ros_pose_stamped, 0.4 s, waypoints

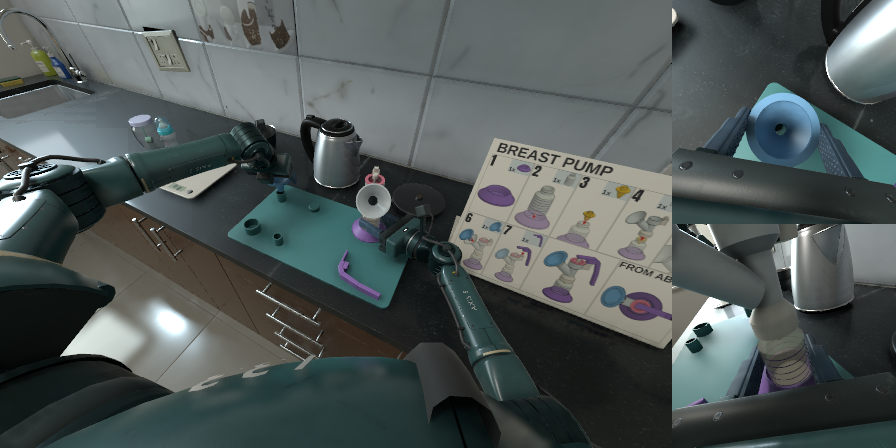R 590 96 54, 48 87 -13, 88 -48 -1, 47. L 621 374 96, 56 12 -82, 19 -98 -1, 77. Base. Head 19 46. Camera 106 26 529, 66 23 -72, 33 -95 0
right_pose: {position: {x: 0.5903, y: 0.0960, z: 0.0539}, orientation: {x: -0.648, y: -0.381, z: -0.566, w: 0.338}}
right_gripper: {position: 0.0472}
left_pose: {position: {x: 0.6209, y: 0.3744, z: 0.0962}, orientation: {x: -0.950, y: -0.090, z: -0.296, w: 0.034}}
left_gripper: {position: 0.0771}
base: {forward: 0.0000, left: 0.0000, turn_left: 0.000}
head: {pan: 0.332, tilt: 0.801}

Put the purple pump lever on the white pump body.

right_pose: {position: {x: 0.5902, y: 0.0960, z: 0.0544}, orientation: {x: -0.647, y: -0.382, z: -0.567, w: 0.338}}
right_gripper: {position: 0.0378}
left_pose: {position: {x: 0.5671, y: 0.3015, z: 0.1229}, orientation: {x: -0.921, y: 0.183, z: -0.342, w: 0.043}}
left_gripper: {position: 0.0724}
base: {forward: -0.0001, left: 0.0001, turn_left: 0.000}
